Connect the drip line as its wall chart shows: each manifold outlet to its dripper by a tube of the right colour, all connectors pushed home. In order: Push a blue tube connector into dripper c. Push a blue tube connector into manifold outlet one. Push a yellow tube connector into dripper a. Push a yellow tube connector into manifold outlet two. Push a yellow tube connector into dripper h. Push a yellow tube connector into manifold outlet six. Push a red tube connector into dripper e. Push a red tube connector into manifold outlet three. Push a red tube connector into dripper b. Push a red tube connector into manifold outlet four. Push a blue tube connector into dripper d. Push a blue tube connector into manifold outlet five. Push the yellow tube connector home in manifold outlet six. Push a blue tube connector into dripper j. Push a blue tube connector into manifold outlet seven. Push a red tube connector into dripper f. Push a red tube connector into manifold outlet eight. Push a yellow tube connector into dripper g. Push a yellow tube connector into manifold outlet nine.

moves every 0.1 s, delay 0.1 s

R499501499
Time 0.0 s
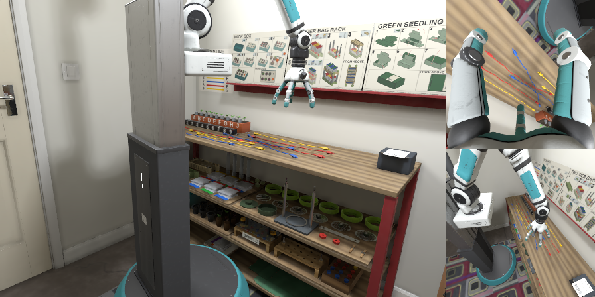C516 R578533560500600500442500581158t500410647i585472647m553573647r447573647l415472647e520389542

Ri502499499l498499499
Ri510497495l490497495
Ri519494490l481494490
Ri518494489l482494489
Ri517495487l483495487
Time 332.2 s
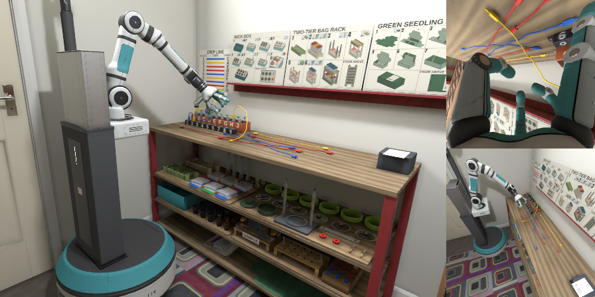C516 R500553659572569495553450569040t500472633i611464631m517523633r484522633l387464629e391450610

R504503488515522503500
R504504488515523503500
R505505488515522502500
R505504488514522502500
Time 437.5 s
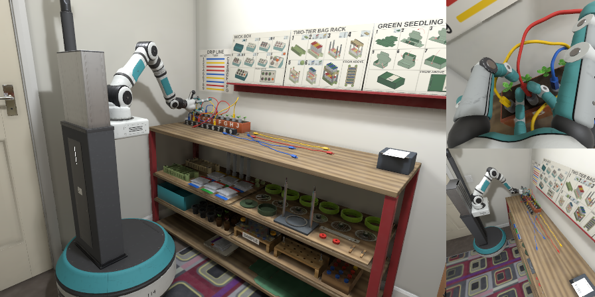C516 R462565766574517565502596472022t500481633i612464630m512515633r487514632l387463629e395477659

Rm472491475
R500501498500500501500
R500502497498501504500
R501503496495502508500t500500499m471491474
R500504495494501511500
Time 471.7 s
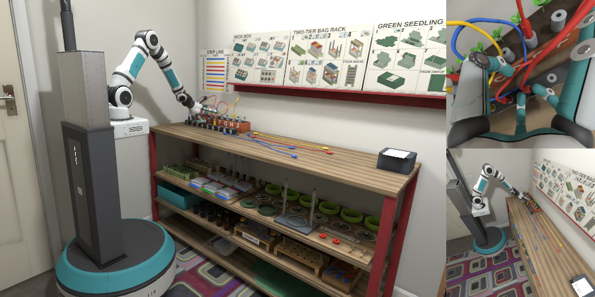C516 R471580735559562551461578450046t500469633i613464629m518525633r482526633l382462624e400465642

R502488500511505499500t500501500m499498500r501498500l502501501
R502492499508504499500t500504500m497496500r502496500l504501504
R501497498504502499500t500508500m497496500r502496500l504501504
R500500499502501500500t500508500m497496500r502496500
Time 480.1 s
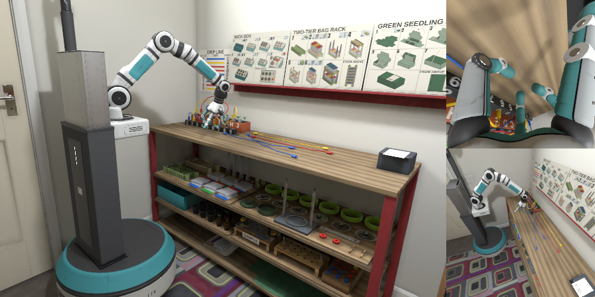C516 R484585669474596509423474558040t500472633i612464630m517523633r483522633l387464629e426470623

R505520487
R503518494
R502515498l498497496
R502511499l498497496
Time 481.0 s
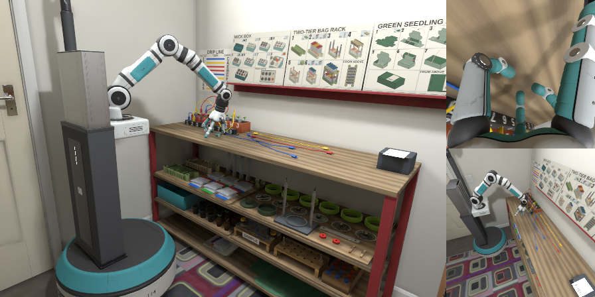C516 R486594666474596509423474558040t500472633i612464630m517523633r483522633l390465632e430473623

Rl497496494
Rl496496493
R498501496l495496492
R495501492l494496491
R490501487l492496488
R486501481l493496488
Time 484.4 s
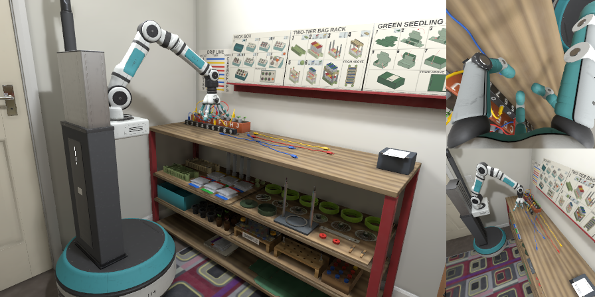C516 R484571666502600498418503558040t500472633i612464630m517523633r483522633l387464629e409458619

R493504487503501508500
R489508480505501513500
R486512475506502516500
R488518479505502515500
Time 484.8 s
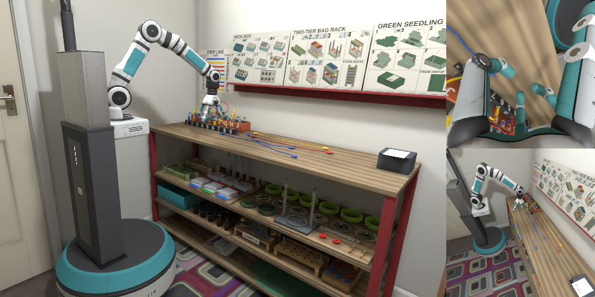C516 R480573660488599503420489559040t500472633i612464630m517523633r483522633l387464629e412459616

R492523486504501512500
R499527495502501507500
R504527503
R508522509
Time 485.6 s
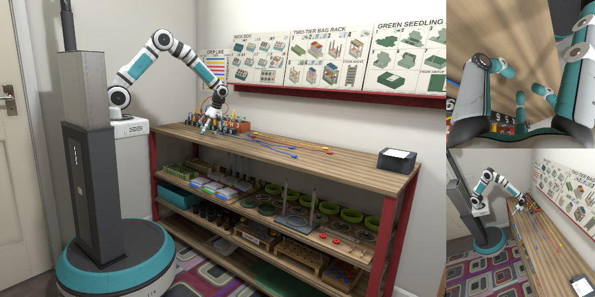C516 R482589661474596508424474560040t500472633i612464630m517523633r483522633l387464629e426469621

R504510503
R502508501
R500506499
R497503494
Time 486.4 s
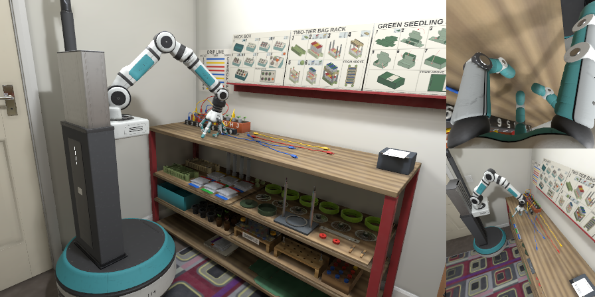C516 R481593660474596508424475560040t500472633i612464630m517523633r483522633l387464629e426469620

R487501481
R487501481
R487501481
R487500481
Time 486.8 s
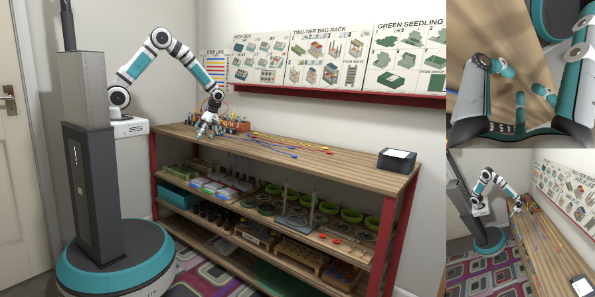C516 R475593652475596509424475560040t500472633i612464630m517523633r483522633l387464629e422465616

R487500481
R489497484
R493492489500499499500
R499484498500496496500
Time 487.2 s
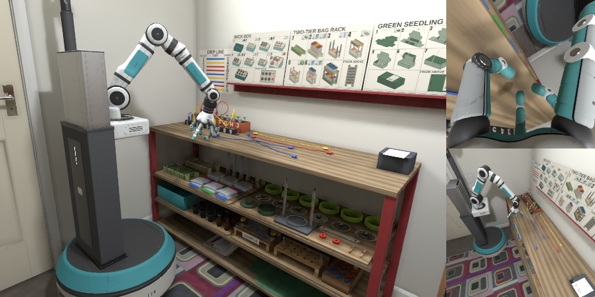C516 R469592645475596509424475560040t500472633i612464630m517523633r483522633l387464629e417460612

R506476507500493493500
R515469518499488489500
R522467527499484486500
R525470532498483486500
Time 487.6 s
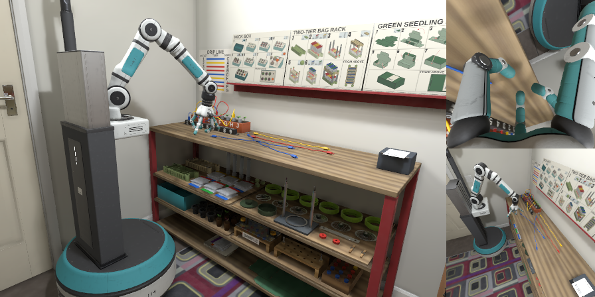C516 R473581650487599505414486548040t500472633i612464630m517523633r483522633l387464629e409456613

R526475532497483488500
R521484526497487492500
R514492517497491495500
R507497507
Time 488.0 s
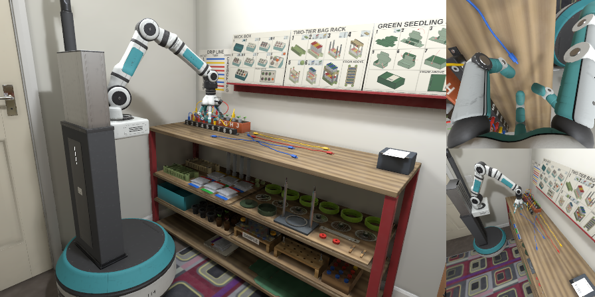C516 R484571662502600499404502528040t500472633i612464630m517523633r483522633l387464629e409457617

hold
hold
hold
R504508498501497500500
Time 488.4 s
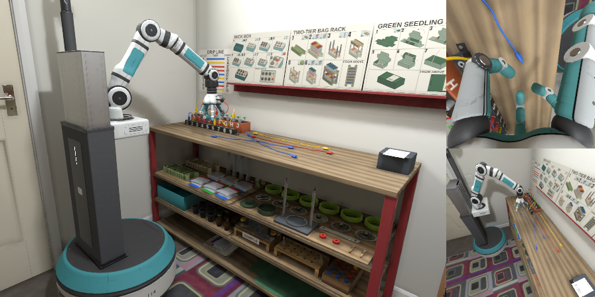C516 R485571663503600498403504526040t500472633i612464630m517523633r483522633l387464629e409457617

R508516497501494501500
R514527496501491502500
R518535496501489502500
R518539496501488501500
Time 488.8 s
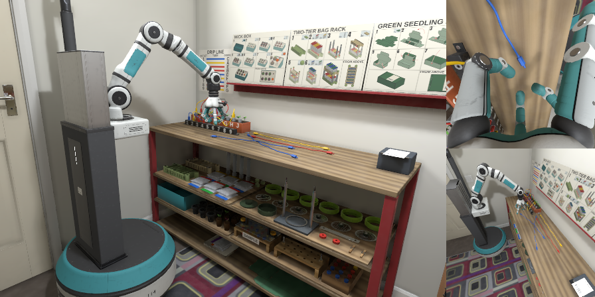C516 R489579662501600499401501516040t500472633i612464630m517523633r483522633l387464629e417462620

R516538496501489501500
R511532497501493500500
R505526498501497500500
R502517499
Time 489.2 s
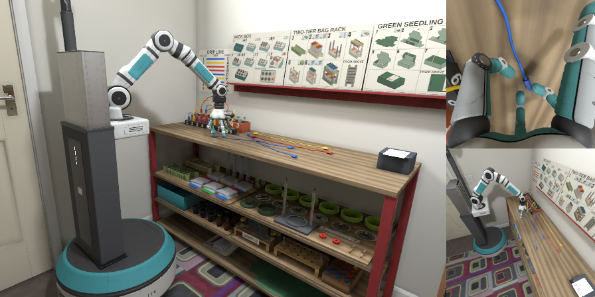C516 R495594661500600500400500503040t500472633i612464630m517523633r483522633l387464629e426470623

R501512498500499500500
R500507499
R500504499
Rt500501500i501500499m499499500r501499500
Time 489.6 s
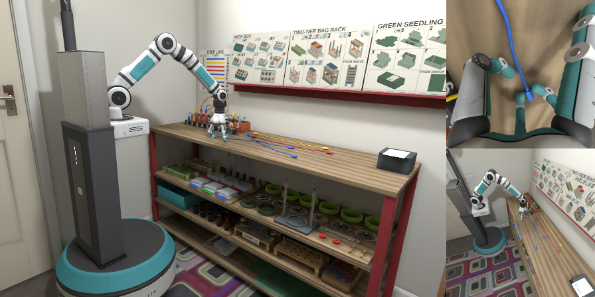C516 R495598661500600500400500501040t500472632i612464630m517523632r483522632l387464629e427471624

Rt500505500m497496500r503497500
Rm495493500
Rm497497501r503497501
Rt500503501m501502501r503497501
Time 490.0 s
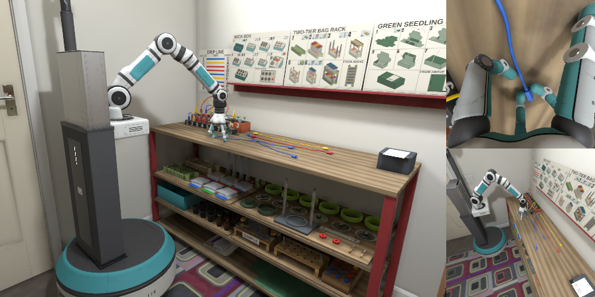C516 R495598661500600500400500501033t500476632i611464631m515519632r485520632l387464629e427471624

Rt500503500r503496500
Rt500504500r503496500
R499503498t500504497i501499499m495495497r503496497l502500502
Rt500509493i498500502m491490494r506493494l504501504
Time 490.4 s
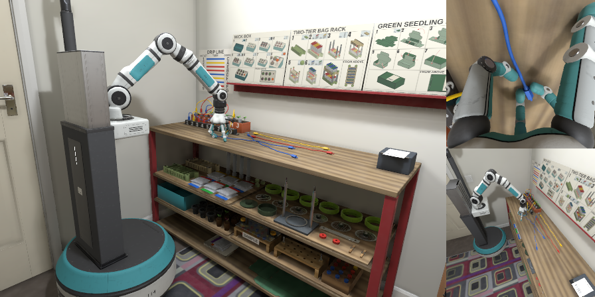C516 R495598662500600500400500501028t500481632i611464631m516520632r487516632l387464629e427471624

Rt500511492i495501504m490487492r508491492l506502505
Rt500508495i492503506m491491494r508493494l506502505
Rt500503499i494502505m492494496r507497497l506502505
Rt500491507i498501501m499503503r500505504l501500501
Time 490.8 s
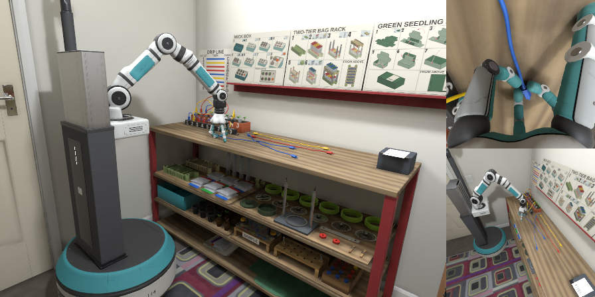C516 R495598661500600500400500501013t500490625i609465633m514512630r488509628l391465632e427471624

Rt500489509i505499496m498503503r499506506l497499497
R500501499500500500500t500489508i505498495m498503502r499507505l495498496
Rt500493505i505498496m497503502r501507504l495498495
Ri500500499m496503501l498499498
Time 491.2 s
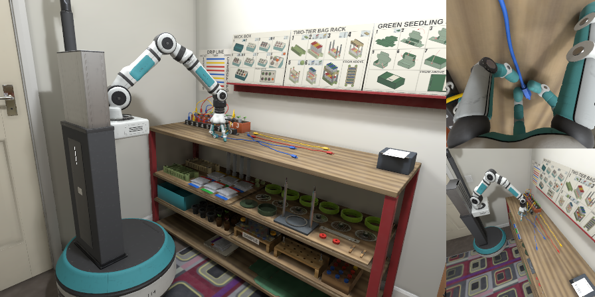C516 R495598661500600500400500501023t500480633i613463629m514514633r486513633l388464629e427471624

Ri500500499m495503501r503506502
Rt500498502m495503500r504505501
Ri501500500m495503500r505505501l501500501
Ri500500501m494503499
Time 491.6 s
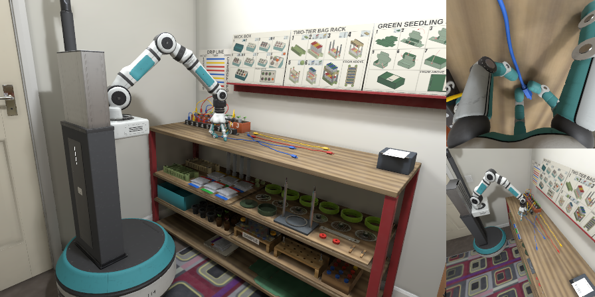C516 R495598661500600500400500501025t500479634i613463629m513515634r486515634l387463629e427471624

Rt500499501i500500501m494502499r506504500
Rl499500500
R499503498t500500501m493501499r507503500
Rm493501498
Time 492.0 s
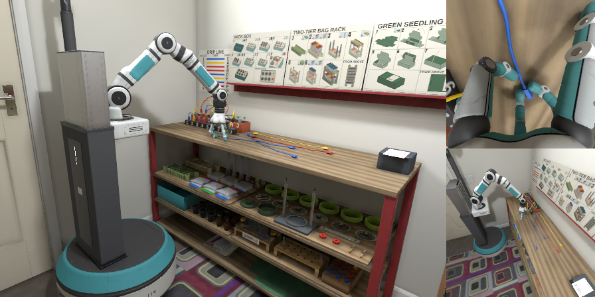C516 R496598661500600500400500501026t500480634i612464630m513516634r487516634l388463630e427471624

Rt500501500m492500498r507503499l501500501
Rr508502499l499499499
Rm492499497r508502498
Rt500500499m491499497r509501498l499500499
Rt500501499l499500499
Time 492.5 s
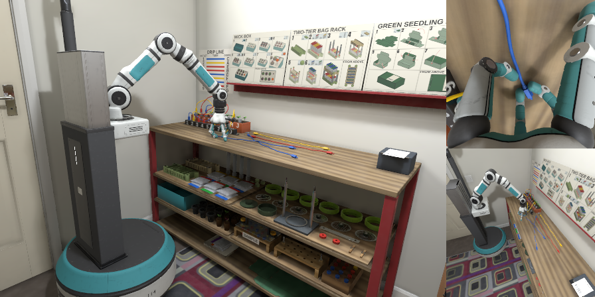C516 R496598661500600500400500501025t500480634i612464630m513516634r487516634l388463630e427471624

Rm491499497
Rt500501499m490499496r510501497
hold
Rm490498496
Rt500502499r511500497
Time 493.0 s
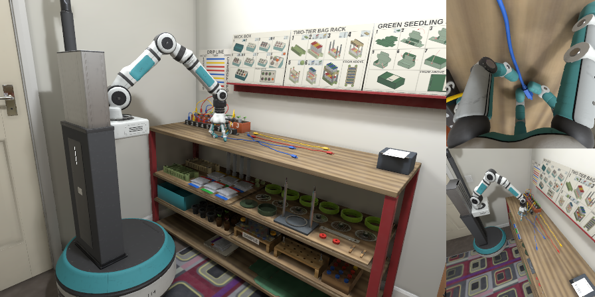C516 R495598661500600500400500501025t500480633i612464630m513516633r487516633l387463629e427471624

Rm489498496
R499502498500500502500
R499501498500500505500r512500497
R500500498500500507500t500501499m488498495r512500496
R501499498500500510500
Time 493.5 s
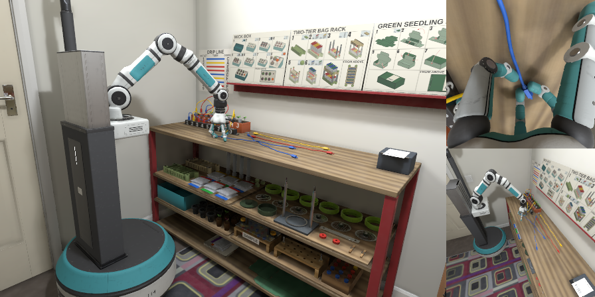C516 R495598661495600500400495501024t500481633i612464630m513516634r487516634l387463629e429472624

R501496498500500511500m488497494r512499495
R502492499500500511500m487497494
R502486499500501509500
R502481499500500507500m487496493r513498494
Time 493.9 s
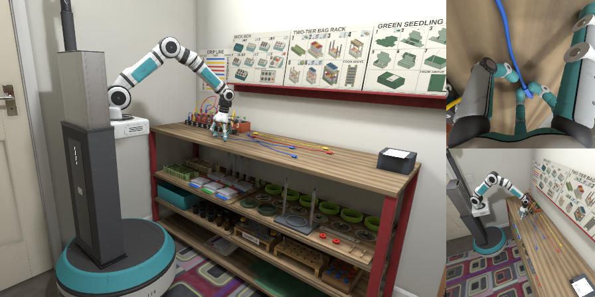C516 R495595661480598500402480502024t500482632i612464630m513516634r488516634l387463629e433476623

R501478498500500506500
R501478499500500505500m486496492
R501483499500500504500r513498493
R501488499
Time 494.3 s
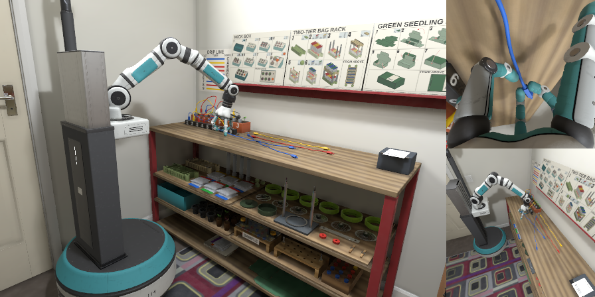C516 R496585661472596500404472502023t500481632i612464630m513516634r488516634l387463629e433476622

R500494499500500501500
R500498499m485496492r514498494
Rr514498494
hold
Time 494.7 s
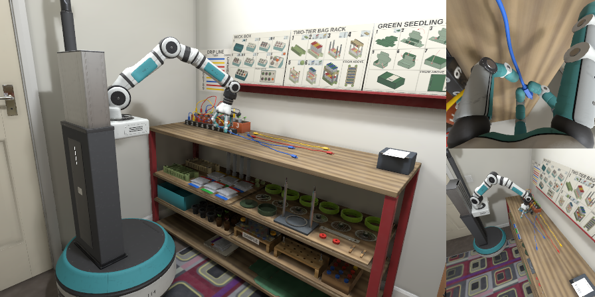C516 R495583661471596500404471502023t500481632i612464630m513516633r488515633l387463629e433476622

Rm485495491
Rm484495491
hold
Rm484495490
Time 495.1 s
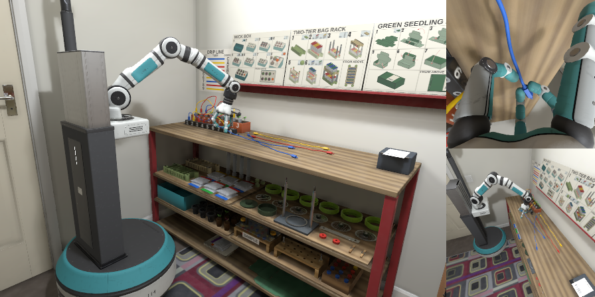C516 R495583661471596500404471502023t500481632i612464630m513516633r488515633l387463629e433476622

R496499499r515498493
R489495499499499499500
R478490501497497497500t500501500m483495490
R466487502495495496500
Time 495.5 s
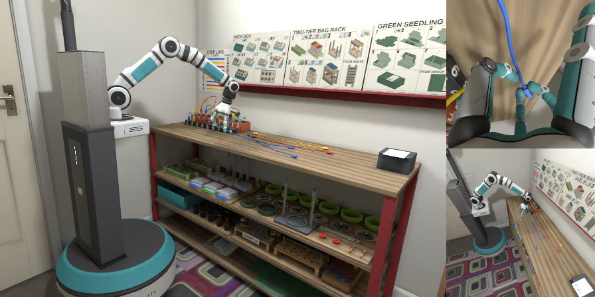C516 R492581661472596499404472501023t500481632i612464630m512515633r488515633l387463629e428472622

R458484503494493493500
R453483504493491491500m483495489
R451483505494490490500r516498493
R452484506495489489500
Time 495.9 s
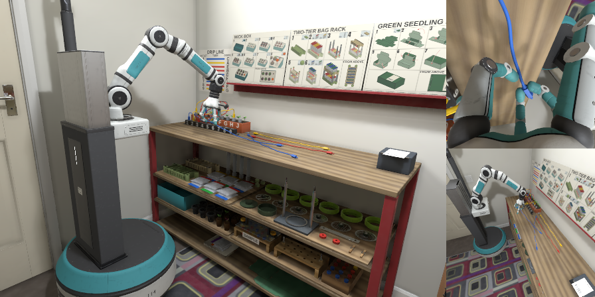C516 R474574664484598487402483492023t500481633i612464630m512515633r488515633l387463629e409459621

R452484508497487488500t500501499m482495489
R451484509498485487500
R451485510500484486500
R452485513503483485500r517497493l501502501
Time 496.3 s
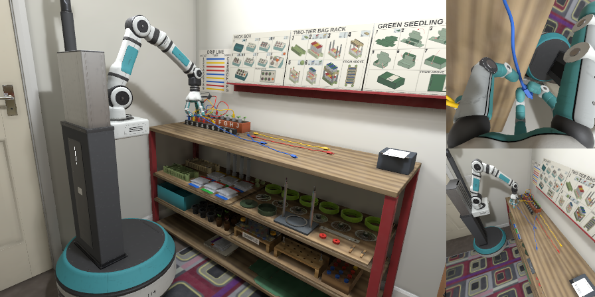C516 R453567668507598481404502473022t500482633i612464630m512515633r488515633l387462628e388450614

R454485515505482485500
R455485517507481486500m481495488
R456486519509480486500r517498492
R458486521511480487500
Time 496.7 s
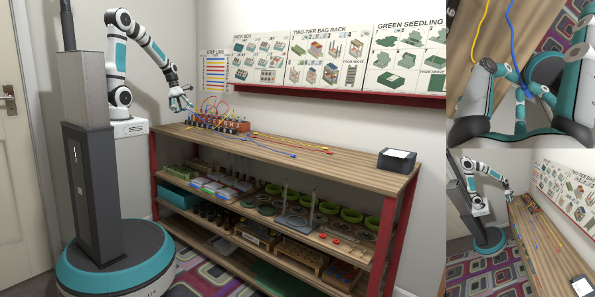C516 R436561675531595491416523452022t500482633i612464630m512515633r488515633l388464630e376447603

R461486524512481489500l499499500
R463486527513481490500
R468487532513482491500
R474487535514484492500m480495488
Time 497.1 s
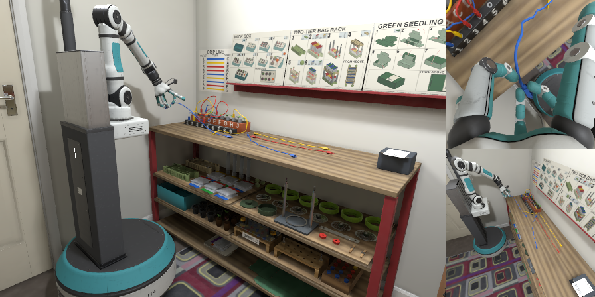C516 R419554688547586518439547436022t500482633i612464630m512515633r488515633l387463629e370447589

R484488539513488493500r517498491
R495489542512491493500t500500499m480495487
R509493542511494493500r518498491
R522495540509498494500
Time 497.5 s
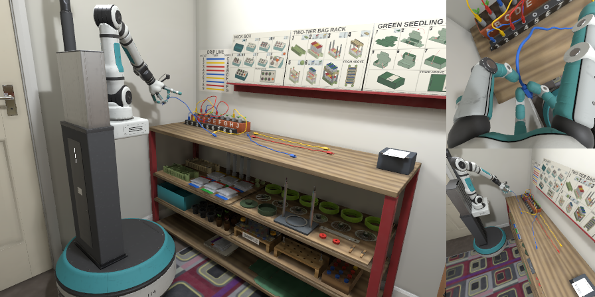C516 R412548709552573545461567437022t500482632i612464630m512515633r488515632l387463629e372447595

R532497536508501494500
R539500531507503494500m479495487
R543502527507504494500
R546502525506504493500t500500501
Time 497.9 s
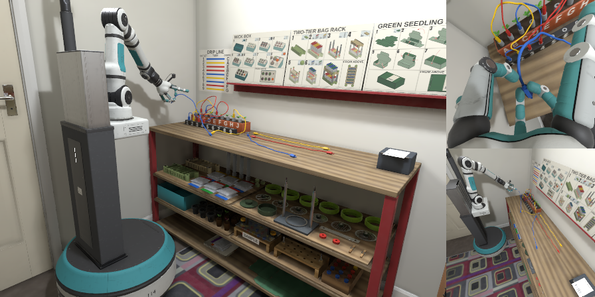C516 R426547724559563551466576445022t500481632i612464630m512515633r488515632l387463629e375448610

R547503523506504492500r519499491
R548505520506505491500
R549506519506504491500m479496487r519499492
R550506518507504491500
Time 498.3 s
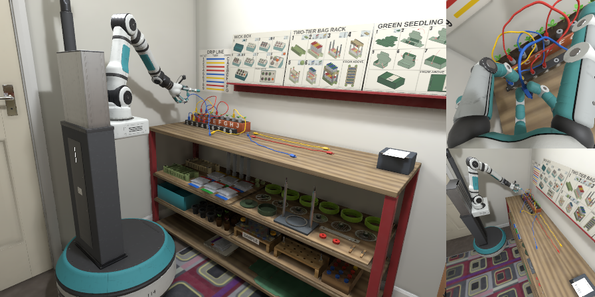C516 R446548734568552552472584453022t500481633i612464630m512515633r488515632l387463629e382452625

R550507517508503490500
R550509517509502489500m478496487
R549511516510501489500r519499491
R547513514511499489500
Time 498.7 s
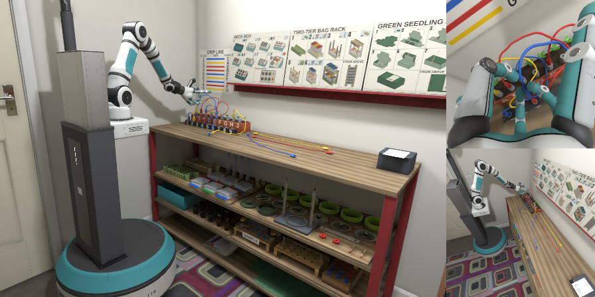C516 R467551742576536554484591463022t500482633i612464630m512515633r488515633l387463629e392460639

R540515512510498490500r520500491
R531516509508497493500
R521514506506498496500
R513510502
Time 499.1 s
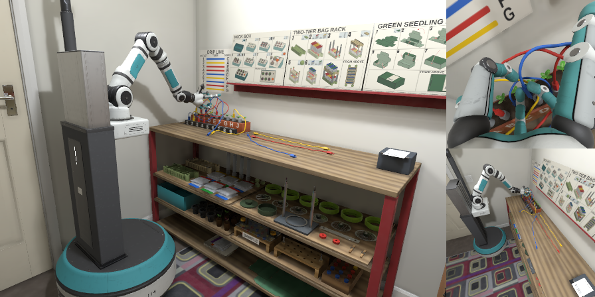C516 R480556748577521560495596473022t500482633i612464630m512515633r488515633l387463629e400468647

R506506500501500499500m477496487
hold
Rt500500499m477496486
Rr521500490
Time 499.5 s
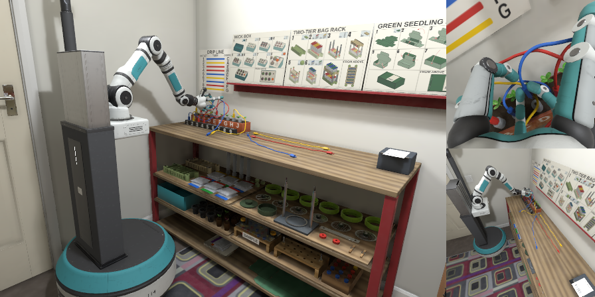C516 R483559749577518561497597476022t500482633i612464630m512515633r488515633l387463629e403471649

hold
hold
Rt500500501
hold
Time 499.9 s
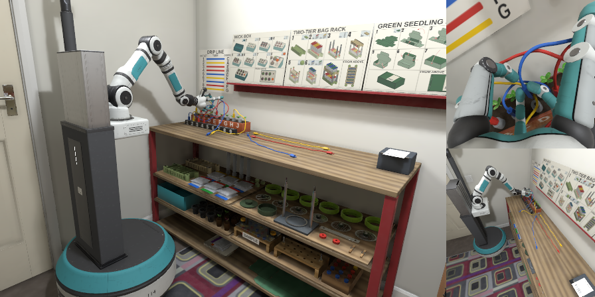C516 R483559749577518561497597476022t500482632i612464630m512515633r488515633l387463629e403471649

hold
Rt500499500
hold
Rm476496485
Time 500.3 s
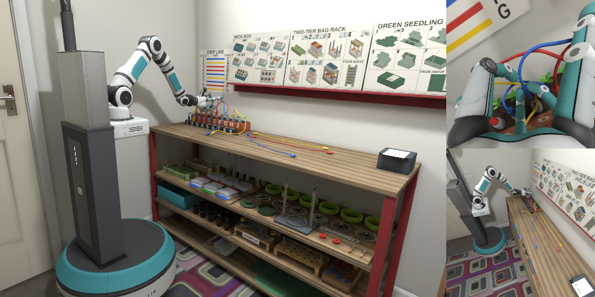C516 R483559749577518561497597476022t500482632i612464630m512515633r488515633l387463629e403471649

Rr522500490
hold
Rt500500501
hold
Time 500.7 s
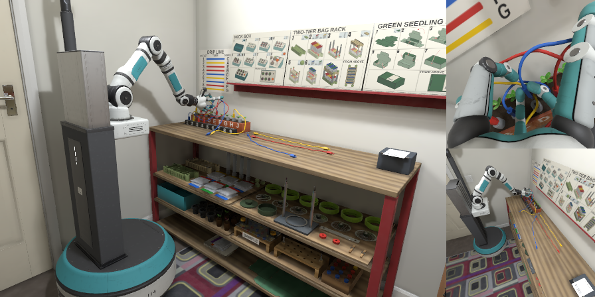C516 R483559749577518561497597476022t500481632i612464630m512515633r488515633l387463629e403471649

R500503498
R499507498r522499489
R498511498m476496484
R498512498r523499489
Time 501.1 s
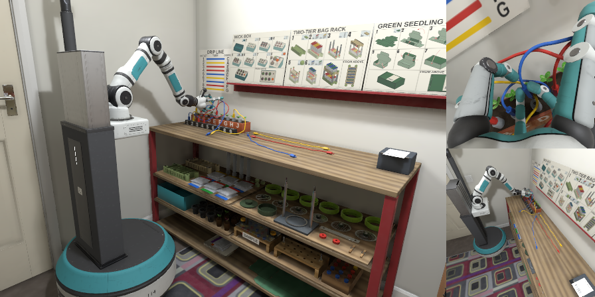C516 R483560749577518561497597476022t500481633i612464630m512515633r488515633l388463629e403472651

R498511498l499501500
R499508498
R500506498
R500505498
